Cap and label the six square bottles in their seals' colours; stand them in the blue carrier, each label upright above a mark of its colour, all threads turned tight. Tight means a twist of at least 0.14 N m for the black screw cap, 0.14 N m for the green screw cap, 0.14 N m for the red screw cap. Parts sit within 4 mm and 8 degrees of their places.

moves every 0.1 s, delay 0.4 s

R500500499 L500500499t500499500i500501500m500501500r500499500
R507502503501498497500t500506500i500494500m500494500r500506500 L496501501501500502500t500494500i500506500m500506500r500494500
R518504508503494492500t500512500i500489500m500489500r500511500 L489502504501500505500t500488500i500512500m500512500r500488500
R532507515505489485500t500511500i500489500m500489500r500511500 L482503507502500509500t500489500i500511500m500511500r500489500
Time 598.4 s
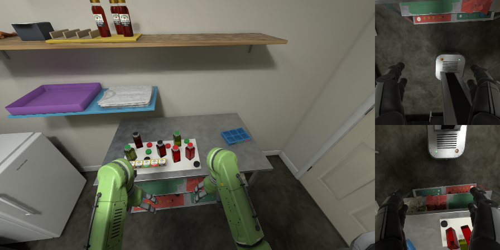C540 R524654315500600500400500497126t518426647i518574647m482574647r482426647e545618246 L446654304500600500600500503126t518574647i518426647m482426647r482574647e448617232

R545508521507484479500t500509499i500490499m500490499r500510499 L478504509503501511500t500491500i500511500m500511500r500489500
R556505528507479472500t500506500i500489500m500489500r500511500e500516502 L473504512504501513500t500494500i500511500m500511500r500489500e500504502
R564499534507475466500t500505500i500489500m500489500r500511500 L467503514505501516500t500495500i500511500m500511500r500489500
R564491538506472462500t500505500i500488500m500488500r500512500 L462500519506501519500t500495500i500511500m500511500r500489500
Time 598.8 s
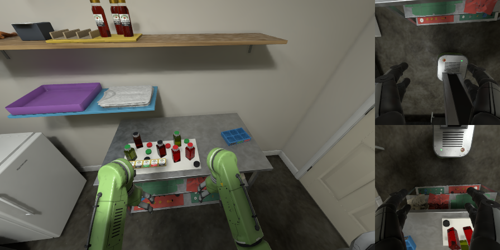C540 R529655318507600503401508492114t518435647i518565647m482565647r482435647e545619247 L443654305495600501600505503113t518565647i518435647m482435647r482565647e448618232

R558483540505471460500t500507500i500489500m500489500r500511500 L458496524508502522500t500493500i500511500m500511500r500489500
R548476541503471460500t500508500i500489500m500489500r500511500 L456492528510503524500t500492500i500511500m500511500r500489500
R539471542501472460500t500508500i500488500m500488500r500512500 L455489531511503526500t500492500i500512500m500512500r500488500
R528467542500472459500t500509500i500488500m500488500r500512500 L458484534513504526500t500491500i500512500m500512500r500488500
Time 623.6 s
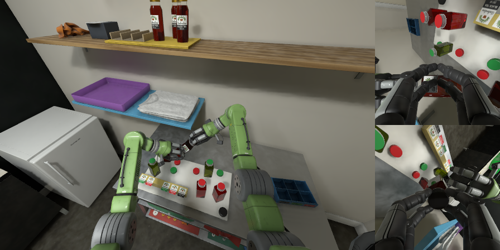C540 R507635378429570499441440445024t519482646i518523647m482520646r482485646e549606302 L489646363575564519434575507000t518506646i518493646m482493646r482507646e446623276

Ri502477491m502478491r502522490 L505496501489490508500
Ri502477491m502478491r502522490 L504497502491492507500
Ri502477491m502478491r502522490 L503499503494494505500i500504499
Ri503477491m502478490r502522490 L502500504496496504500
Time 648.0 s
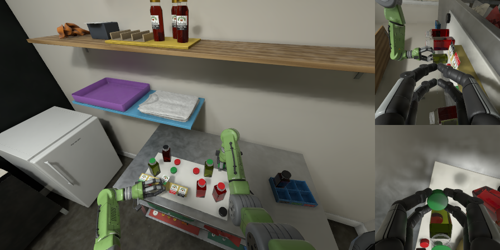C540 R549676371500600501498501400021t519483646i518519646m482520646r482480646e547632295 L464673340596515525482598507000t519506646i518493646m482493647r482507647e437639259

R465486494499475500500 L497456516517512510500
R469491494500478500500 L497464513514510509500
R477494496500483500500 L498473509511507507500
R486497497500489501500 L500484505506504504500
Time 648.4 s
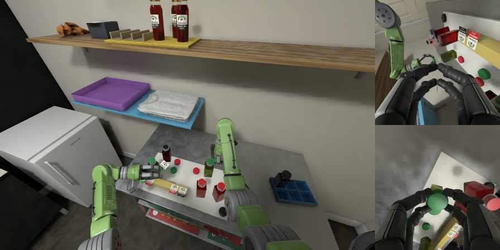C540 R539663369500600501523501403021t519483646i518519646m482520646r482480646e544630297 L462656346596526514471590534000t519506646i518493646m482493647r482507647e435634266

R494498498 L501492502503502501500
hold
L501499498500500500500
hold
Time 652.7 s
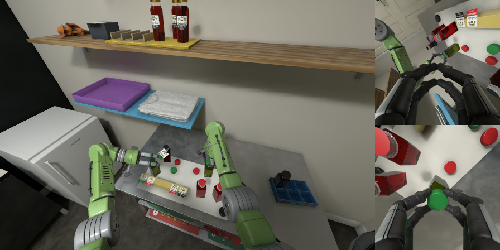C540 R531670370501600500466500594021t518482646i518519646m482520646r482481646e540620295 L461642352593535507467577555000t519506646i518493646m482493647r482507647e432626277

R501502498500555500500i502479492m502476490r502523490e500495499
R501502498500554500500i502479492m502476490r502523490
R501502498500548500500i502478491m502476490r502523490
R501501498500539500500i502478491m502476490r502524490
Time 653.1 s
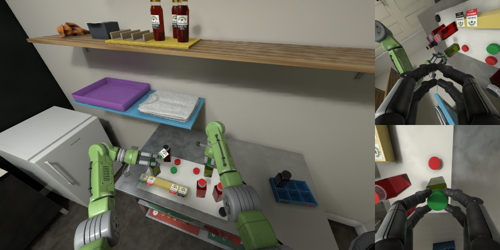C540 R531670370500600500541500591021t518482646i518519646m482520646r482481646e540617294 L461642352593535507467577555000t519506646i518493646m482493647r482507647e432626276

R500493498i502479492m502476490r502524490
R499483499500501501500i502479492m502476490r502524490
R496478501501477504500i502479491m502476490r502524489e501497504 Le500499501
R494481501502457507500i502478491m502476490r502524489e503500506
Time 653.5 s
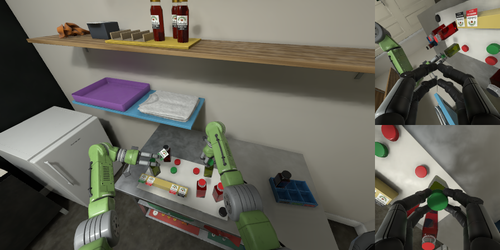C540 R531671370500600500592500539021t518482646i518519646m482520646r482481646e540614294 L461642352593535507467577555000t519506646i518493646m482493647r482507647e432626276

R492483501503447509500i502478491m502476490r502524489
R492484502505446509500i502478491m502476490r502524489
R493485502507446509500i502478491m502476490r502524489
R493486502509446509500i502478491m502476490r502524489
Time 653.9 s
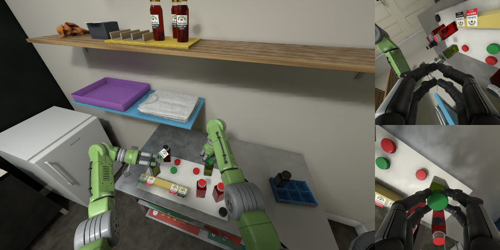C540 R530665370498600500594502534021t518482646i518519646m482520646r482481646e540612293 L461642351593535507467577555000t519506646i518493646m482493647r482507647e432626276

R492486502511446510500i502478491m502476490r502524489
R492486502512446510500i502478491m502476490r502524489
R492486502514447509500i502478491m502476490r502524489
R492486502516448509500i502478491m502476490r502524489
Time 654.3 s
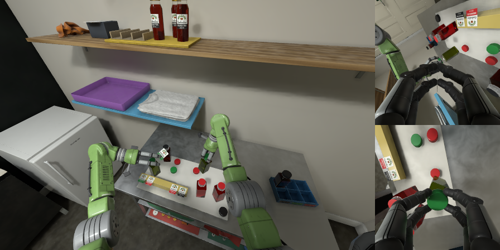C540 R526659371485599500543506590021t518482646i518519646m482520646r482481646e542612295 L461641351593535507467577555000t519506646i518493646m482493647r482507647e432625276

R492486502518449509500i502478491m502476490r502524490
R492486502519449509500i502478491m502476490r502524490
R493487502521449509500i502478491m502476490r502524490
R493487502522450509500i502479491m502476490r502524490
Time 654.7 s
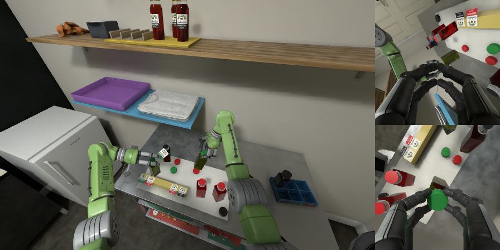C540 R522654373471596500467490594021t518482646i518519646m482520646r482481646e544612297 L461641351593535507467577555000t519506646i518493646m482493647r482507647e432625276

R492486502524451509500i502479491m502476490r502524490
R492486502525452510500i502478491m502476490r502524490 L501499499
R492486501527453510500i502478491m502476490r502524490 L508499499
R492486501529453510500i502478491m502476490r502524489 L516499501
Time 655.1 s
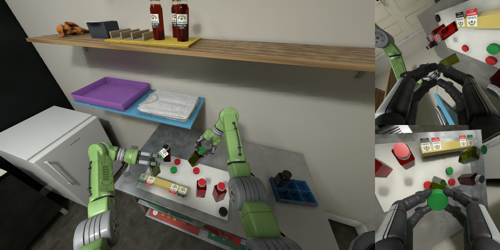C540 R518648374459591500417463541021t518482646i518519646m482520646r482481646e545613300 L461641351593535507467577555000t519506646i518493646m482493647r482507647e432625276

R492487501531454510500i502479491m502476490r502524490 L527499502
R493487502532456510500i502479491m502476490r502524490 L535499503
R493487502533457510500i502478491m502476490r502524490 L539499504
R493486502534458510500i502478491m502476489r502524489 L539499504
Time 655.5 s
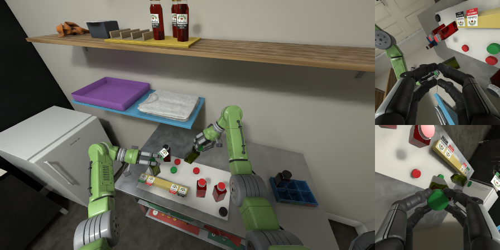C540 R514643376448585500420451465021t519482646i518519646m482520646r482481646e547614302 L462641352593535507467577555000t519506646i518493646m482493647r482507647e433625276

R493487501531464509500i502479491m502476489r502524489 L532499503
R494489501527471508500i502479491m502476490r502524489 L524499501
R496493500516483505500i502479491m502476490r502524489 L513499500501499500500
Ri502479492m502476490r502524490
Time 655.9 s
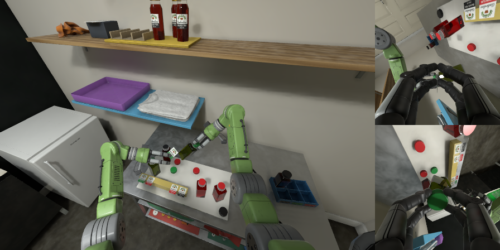C540 R510637377436576499477479405021t519482646i518519646m482520646r482481646e548615305 L477641354593535506467577555000t519506646i518493646m482493647r482507647e439628275

R500499498501499501500i502479492m502476490r502524490
R500499498i502479492m502476490r502524489
Ri502479492m502476490r502524489
Ri502479492m502476490r502524489
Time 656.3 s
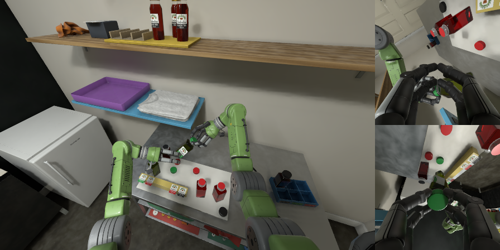C540 R507634378430571498512509401021t519482646i518519646m482520646r482480646e549616306 L486641355593535507467577555000t519506646i518493646m482493647r482507647e441629274

R501498498496505500500i502479492m502476490r502524489 L502501502500500499500
R501498498492509500500i502479492m502476490r502524489 L504503506500500498500
R500499498490511500500i502479492m502476490r502524489 L505505509500500498500
R500499498489511500500i502479492m502476490r502524489 L505506510499499498500
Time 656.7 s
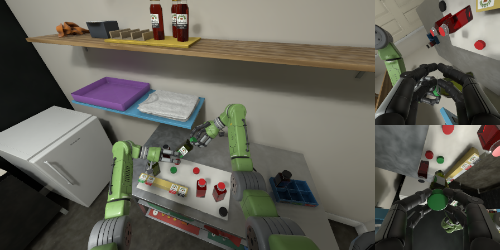C540 R507634378429571498513510401021t519482646i518519646m482520646r482480646e549616306 L486641355593535507467577555000t519506646i518493646m482493647r482507647e441629274

R500499498493508500500i502479492m502476490r502524489 L504505509498497499500
Ri502479492m502476490r502524489 L503503506496495501500
Ri502479492m502476490r502524489 L502502504492492505500
R500498498500500501500i502479492m502476490r502524489 L502502503489490509500
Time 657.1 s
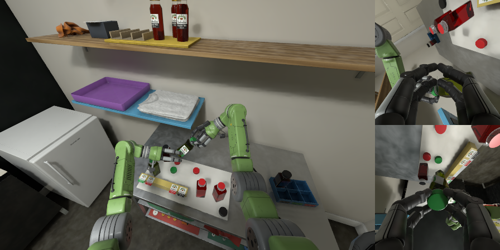C540 R508634378430571499500498400021t519482646i518519646m482520646r482480646e549616306 L487643358594533507469578555000t519506646i518493646m482493647r482507647e441629277

Ri502479492m502476490r502524489 L503500503487488510500
Ri502479492m502476490r502524489 L503498502486487511500
Ri502479492m502476490r502524489 L504497502486487511500
Ri502479492m502476490r502524489 L504497502486487510500
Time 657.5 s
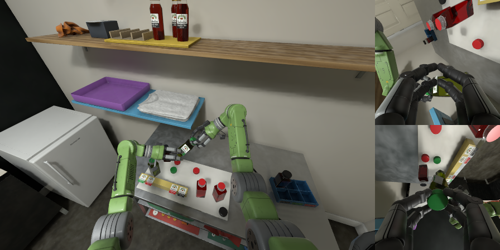C540 R508634378430571499495494400021t519482646i518519646m482520646r482480646e549616305 L488645361592537512462581545000t519506646i518493646m482493647r482507647e442629277

Ri502479492m502476490r502524489 L504497501488489509500
Ri502479492m502476490r502524489 L503497500491492507500
Ri502479492m502476490r502524489 L502498500495496504500
Ri502479492m502475490r502524489
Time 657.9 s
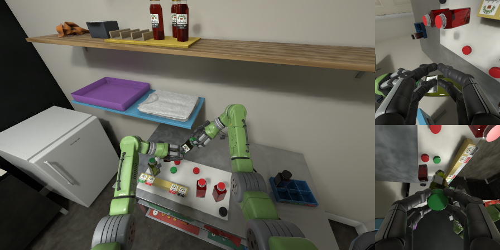C540 R507634378430571499495494400021t519482646i518519646m482520646r482480646e549616305 L490645363582554518443580520000t519506646i518493646m482493647r482507647e444627276

Ri502479492m502475490r502524489
Ri502479492m502475489r502524489
Ri502479492m502475489r502524489
Ri502479492m502475489r502524489
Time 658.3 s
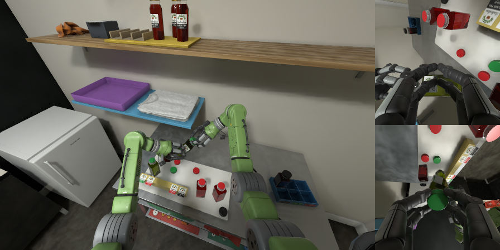C540 R507634378430571499495494400021t519482646i518519646m482520646r482480646e549616305 L490645364575563520436576505000t519506646i518493646m482493647r482507647e446625276

R500498498i502479492m502476489r502524489 L500499498
Ri502479492m502476489r502524489
Ri502479492m502476489r502524489 L500499498
Ri502479492m502476490r502524489
R500498498i502479492m502476490r502524489
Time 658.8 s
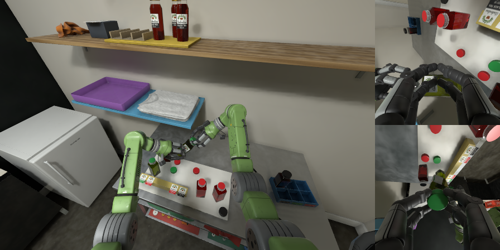C540 R507634378430571499495494400021t519482646i518519646m482520646r482480646e549616305 L490645364576563520436576505000t519506646i518493646m482493647r482507647e446625276

Ri502479492m502476490r502524489
Ri502479492m502476490r502524489
Ri502479492m502476490r502524489
Ri502479492m502476490r502524489 L501498499498498502500
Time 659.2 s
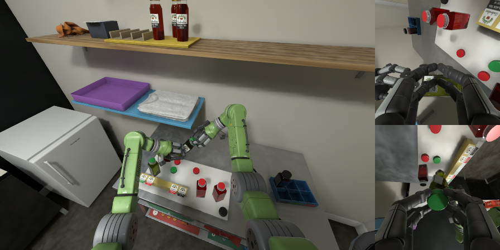C540 R507634378430571499495494400021t519482646i518519646m482520646r482480646e549616305 L490645363576563520436576505000t519506646i518493646m482493647r482507647e446625276

Ri502479492m502476490r502524489 L502497499494494505500
Ri502479492m502476490r502524489 L504496500490491507500
Ri502479492m502476490r502524489 L505496501488490508500
Ri502479492m502476489r502524489 L505496502490490508500
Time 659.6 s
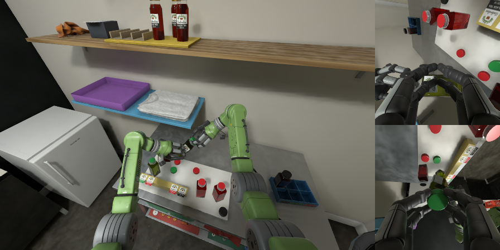C540 R507634378430571499495494400021t519482646i518519646m482520646r482480646e549616305 L490645364575563520435576504000t519506646i518493646m482493647r482507647e446625276

Ri502479492m502476489r502524489 L504498502492493506500
Ri502479492m502476489r502524489 L503500503494495504500
Ri502479492m502475489r502524489 L502500504495496504500
Ri502479492m502475489r502524489 L501501503497497503500
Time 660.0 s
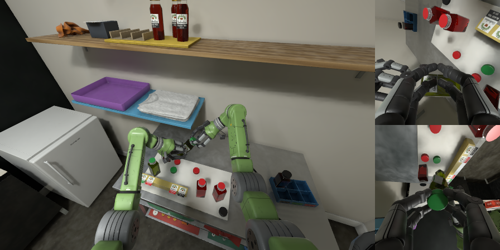C540 R507634378430571499495494400021t519482646i518519646m482520646r482480646e549616305 L492644364568571519430570488000t519506646i518493646m482493647r482507647e448622278

Rt499514495i502479492m502475489r502524489 L501500501499498502500
Ri502479492m502475489r502524489
Ri502479491m502475488r502524489
Ri502479491m502475488r502524489
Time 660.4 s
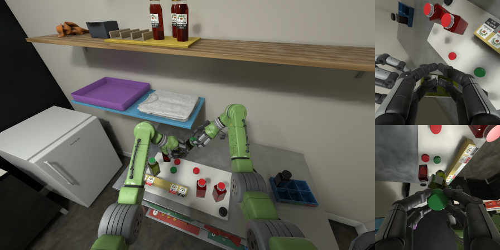C540 R507634378430571500495494400021t519482646i518519646m482521646r482481646e549616305 L493644366560578517426563475000t519506646i518493646m482494646r482507647e450618281

Ri502479491m502475488r502524489 Lt500501500i500499500m500499500r500504500
Ri502479491m502475488r502524489 Lt499500500i500501500
Ri502479491m502475488r502524489 Lt500499500i500501500r500504500
Ri502479491m502474488r502524489 Lt500499500i500501500r500504499
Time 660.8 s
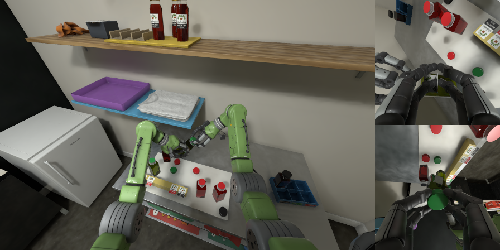C540 R508634378430571500494495400021t519482646i518519646m482521646r482481646e549616305 L493644366559579517425561474000t519506646i518493646m482495646r482507647e451618281

Ri502479491m502474488r502524489 Lr500504500
Ri502479491m502474488r502524489 Lr500504500
Ri502479491m502474488r502524489 Lm500498501r500504499
Ri502479491m502474488r502524489
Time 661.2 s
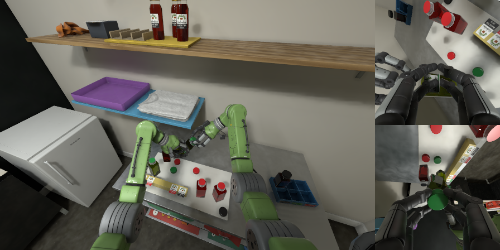C540 R507634378430571500494495400021t519482646i518519646m482521646r482481646e549616305 L493644366559579517425561474000t518507647i518492647m482495645r482511647e451618281

Ri502479491m502474488r502524489
Ri502479491m502474488r502524489
Ri502479491m502474488r502524489
Ri502479491m502474488r502524489
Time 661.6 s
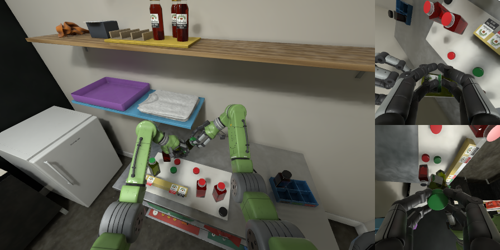C540 R507634378430571500494495400021t519482646i518519646m482521646r482481646e549616305 L493644366559579517425561474000t518506647i518492647m482496644r482514646e451618281

Ri502479491m502474488r502524489 Lr500510503
Ri502479491m502474488r502524489
Ri502479491m502474488r502524489 Lr500510503
Ri502479491m502474488r502524489 Lm500497501r500509501
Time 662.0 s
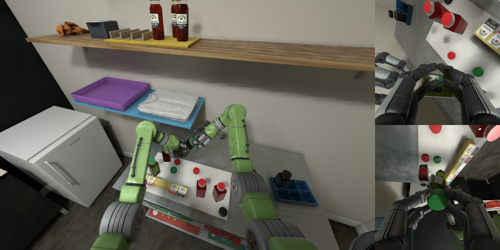C540 R507634378430571500494494400021t519482646i518519646m482521646r482481646e549616305 L493644366559579517425561474000t518506647i518492647m482497644r482516646e451618281

Ri502479491m502474488r502524489
Ri502479491m502474488r502524489
Ri502479491m502474488r502524489 Lm500498501r500505499
Ri502479491m502474488r502524489 Lr500505499
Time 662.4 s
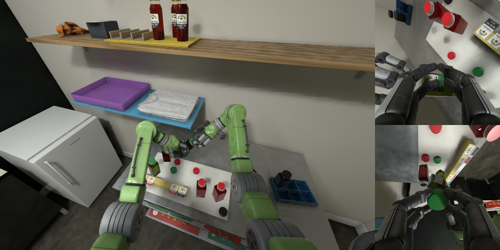C540 R507634378430571500494494400021t519482646i518519646m482521646r482481646e548616305 L493644366559579517425561474000t518506647i518492647m482498644r482521648e451618281

Ri502479491m502474488r502524489 Lr500506499
Ri502479491m502474488r502524489 Lr500505500
Ri502479491m502474488r502524489 Lr500503500
Ri502479491m502474488r502524489
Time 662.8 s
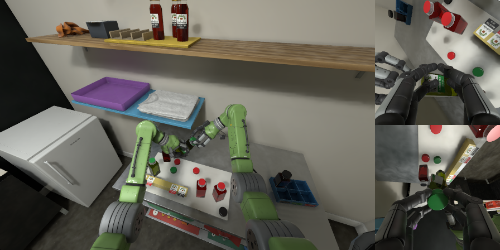C540 R507634378430571500495494400021t519482646i518519646m482521646r482481646e549616305 L493644366559579517425561474000t518507647i518492647m482497644r482529648e451618281

Rt499513495i502479491m502474488r502524489 L499500498t500509500i500493500m500487503r500480499
Ri502479491m502474488r502524489 L497498492t500514500i500487500m500478503r500486499
Ri502479491m502474488r502524489 L495494487t500518500i500482500m500469502r500495499
Ri502479492m502474488r502524489 L492491485501502500500t500518500i500481500m500465500r500509500
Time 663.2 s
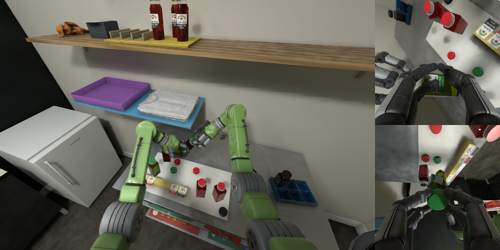C540 R507634378430571500494494400021t519482646i518519646m482521646r482481646e549616305 L493644366559579517425561473000t518507647i518492647m482497644r482535647e451618281

R500499498501498501500i502479492m502475488r502524489 L491489487505507500500t500518500i500481500m500471498r500516500
R500499498506492501500i502479491m502475488r502524489 L492491496515520502500t500516500i500483500m500486500r500516500
R500498499512487501500i502479491m502475488r502524489 L493493505524531503500m500498501
R500498500516483501500i502479491m502475488r502524489 L494496511529536504500m500504501
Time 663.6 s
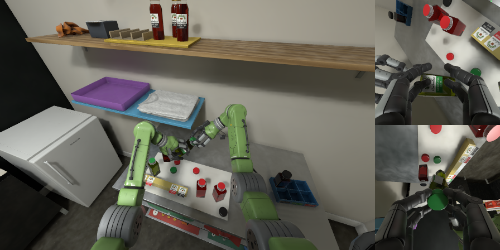C540 R507634378430571499495494400021t519482646i518519646m482520646r482481646e549616305 L491642362559579518425561474035t518526647i518475647m482468646r482526647e450618278

R500499500517481501500i502479492m502475489r502524489 L495497513531537504500
R500499499517481501500i502479492m502475489r502524489 L496497513532536504500
R500497498517482501500i503479492m502475489r502524489 L496496512533535504500r500501500
R500497498516483501500i503479492m502475489r502524489 L496495511534535504500
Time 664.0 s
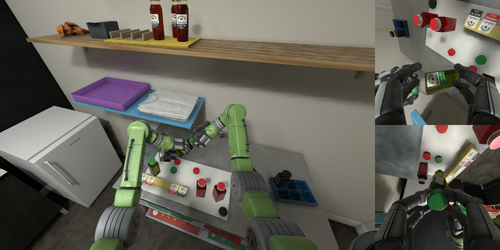C540 R507634378429571498508506400021t519482646i518519646m482520646r482480646e549616306 L488639363562576518422560514065t518541647i518460647m482455646r482540647e448619279

R500498498513486501500i503479492m502475489r502524489 L497497511534534504500
R500498498508492501500i503479492m502475489r502524489 L500500513534533504500
Ri503479492m502475489r502524489 L505505513531528504500
R501499499i503479492m502475489r502524489 L512511510520517503500
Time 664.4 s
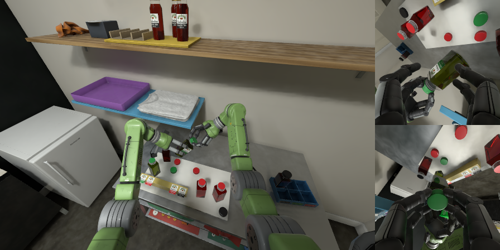C540 R507634378430571497534529411021t519482646i518519646m482520646r482480646e549616307 L487638369567572518442535574067t518542647i518459647m482458646r482542647e447621284

Ri503479492m503475489r503524489 L518516506509507501500
Ri503479492m503475489r503524489 L519516504503502500500
Ri503479492m503475489r503524489 L514512502
Ri503479492m503475489r503524489 L507506500
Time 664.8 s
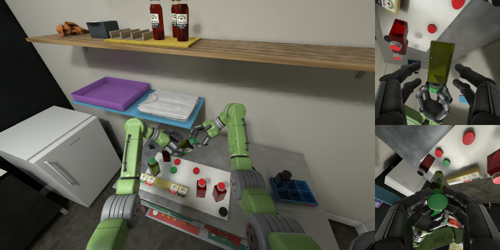C540 R507634378430571496543538418021t519482646i518519646m482520646r482480646e549616307 L488639375572567519481493598067t518542647i518459647m482458647r482542647e446623289

Ri503479492m503475489r503524489
Ri503479492m503475489r503524489
Ri503479492m503475489r503524489
Ri503479492m503475489r503524489
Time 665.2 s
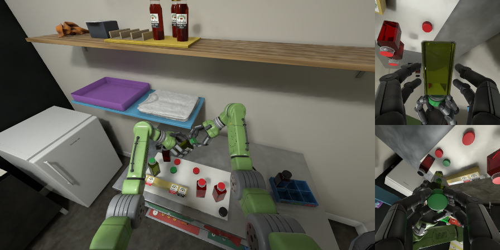C540 R507634378430571496542538418021t519482646i518519646m482520646r482480646e548616307 L495645377572567519485489598067t518542647i518459647m482458647r482542647e448625290

Rt499514495i503478492m503474488r503526489 Lt500499500i500501500m500501500r500499500
Rt499518493i503473488m502468484r502531485 Lt500495500i500505500m500505500r500495500
Rt499519492i503472487m502468483r502532484
Ri503472487m502468483r502532483 Lt500495500i500505500m500505500r500495500
Ri503472487m503468483r503532483 Lt500495500i500505500m500505500r500495500
Ri503473488m503468484r503532484 Lt500495500i500505500m500505500r500495500
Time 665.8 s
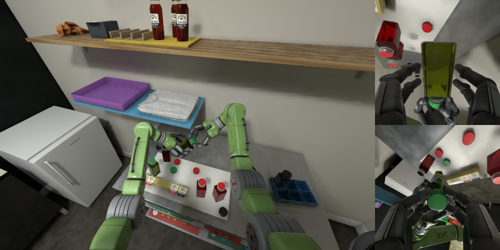C540 R507634378430571496542538418021t519482646i518519646m482520646r482480646e549616307 L495646377572567519484489598065t518540647i518460647m482459647r482541647e448625290

Ri503473488m503469484r503532484 Lt500495500i500505500m500505500r500495500
Ri503473488m503469484r503532484 Lt500494500i500505500m500505500r500495500
Ri503473488m503468484r503532484 Lt500499500i500501500m500505500r500499500
Ri503473488m503468484r503532484 Lt500493498i500510498m500510498r500490498
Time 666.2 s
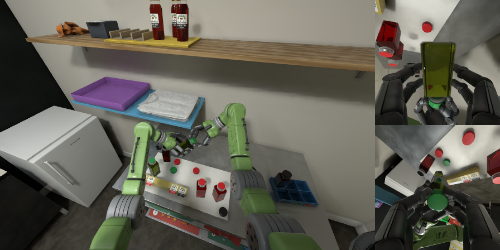C540 R507634378430571496542538418020t519483646i518518646m482520645r482480646e549616307 L495646377572567519484489598053t518534647i518465647m482464647r482535647e448625290

R500498498i503473488m503469484r503532484 Lt500484495i500524493m500522494r500478494
Rt498519492i503473488m503469484r503532484 Lt500475491i500535487m500533488r500466488
Ri503473488m503469484r503532484 Lm500533488
R500498498493507500500i503473488m503469484r503532484
R500499498484516499500i503473488m503468484r503532484
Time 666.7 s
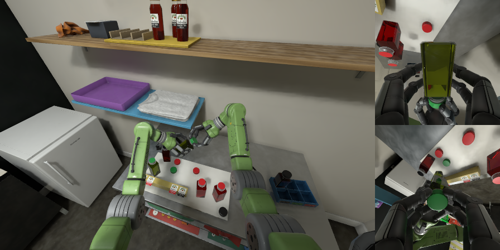C540 R507634378430571496542538418020t519483646i518518646m482520645r482480646e549616307 L495646377572567519484489598048t518531647i518467647m482468647r482532647e448625290

R500499498476526499500i503473488m503468484r503532484
R500498497470533499500i503473488m503468484r503532484
R500498497467537499500i503473488m503468484r503532484
R500498498465538499500i503473488m503469484r503532484
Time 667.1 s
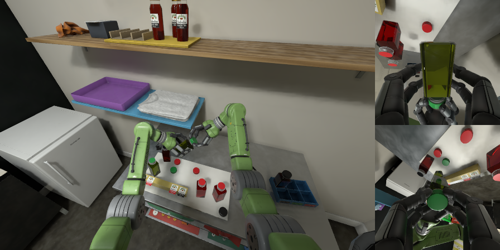C540 R507634378430571496533528410020t519483646i518518646m482520646r482480646e549616307 L495646377572567519484489598046t518530646i518468646m482468646r482531646e448625290

R500499498465538499500i503473488m503469484r503532483
R500499498466538499500i503473488m503469484r503532483
R499498498466538499500i503473488m503468484r503532483
R499498498465538499500i503473488m503469484r503532483
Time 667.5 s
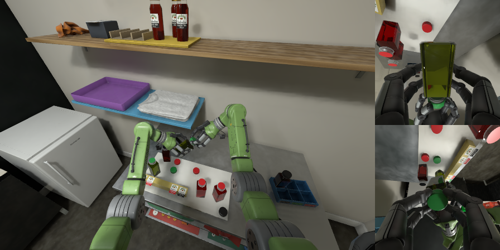C540 R507634377430571499491490401020t519482646i518518646m482520646r482480646e549615305 L495646377572567519484489598046t518530646i518468646m482468646r482530646e448625290

R500498499465538499500i503473488m503469484r503532483
R500498499466538499500i503473488m503469484r503532483e498494501
R500498499466537498500i503473488m503469484r503532483
R500498499467537498500i503473488m503469484r503532483
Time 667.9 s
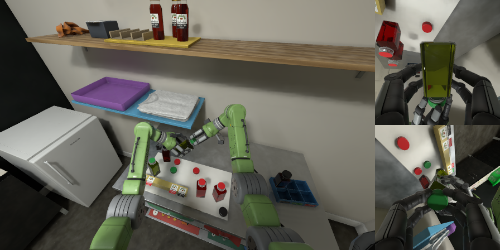C540 R507634377431573501439443444020t519483646i518518645m482520646r482480646e548613303 L495646377572567519484489598046t518530646i518468646m482468646r482531646e448625290

R500498499470534499500i503473488m503469484r503532483
R500499499474529499500i503473488m503469484r503532483 L500499498
R500499499477525499500i503473488m503469484r503532483
R500498499479524499500i503473488m503469484r503532483
